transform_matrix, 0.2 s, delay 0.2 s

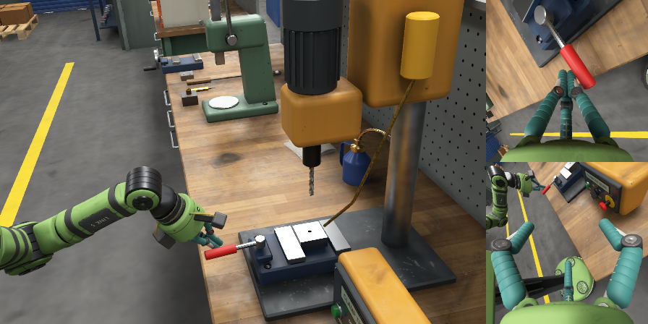R 453 -72 256, 18 87 -46, 98 -20 0, 102. L 433 446 91, 53 19 -83, -11 -95 -29, 2. Camera 371 -347 724, 15 86 -48, 98 -20 -6
right matrix: 0.087 0.981 0.175 0.453 0.454 -0.195 0.869 -0.072 0.887 0.004 -0.462 0.256; gripper: 0.102
left matrix: 0.842 -0.111 0.529 0.433 -0.244 -0.951 0.189 0.446 0.482 -0.288 -0.828 0.091; gripper: 0.002

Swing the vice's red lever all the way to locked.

right matrix: 0.087 0.981 0.175 0.454 0.453 -0.196 0.870 -0.072 0.887 0.003 -0.462 0.256
left matrix: 0.845 -0.123 0.520 0.441 -0.246 -0.953 0.174 0.389 0.474 -0.275 -0.836 0.080; gripper: 0.000
